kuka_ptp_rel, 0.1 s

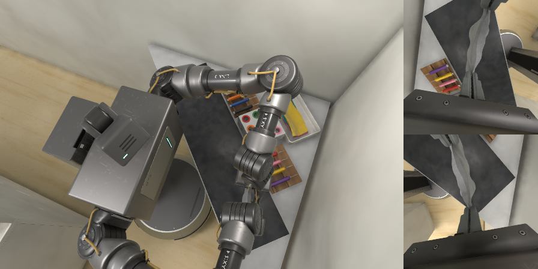R joints 118 12 -107 116 -69 20 99, 441 -81 996, 1 0 -100, 100 8 1, 2. L joints 116 8 -103 114 -71 19 111, 429 50 994, 0 0 -100, -100 -8 0, 2. Torso joints 693. Base. Camera 371 -145 1969, -16 32 -93, 95 32 -6

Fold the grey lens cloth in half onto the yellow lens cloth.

R: PTP_REL {A1 0.28, A2 0.08, A3 0.46, A4 0.52, A5 -0.17, A6 0.21, A7 1.91}
R: GRIP(4.4)
L: PTP_REL {A1 0.40, A2 0.05, A3 0.02, A4 -0.05, A5 -0.18, A6 0.44, A7 -1.46}
L: GRIP(4.6)
